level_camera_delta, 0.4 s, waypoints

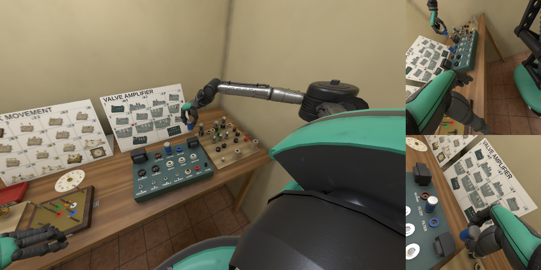R -57 407 525, 1 100 0, -87 1 50, 22, tips 15 28 124, 24 66 126, 7 65 125, -10 42 56, -22 42 51. L -379 426 17, 0 100 0, -62 0 -79, 96, tips 15 12 123, 21 -106 124, 4 -106 125, -13 -107 122, -28 -104 102. Base. Head -37 42. Camera 588, 1 68 73, 100 -1 0

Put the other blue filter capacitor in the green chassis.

R446534437500506501486t502518494i498491497m499490496r500500500l500500500 L500500500 B500500500
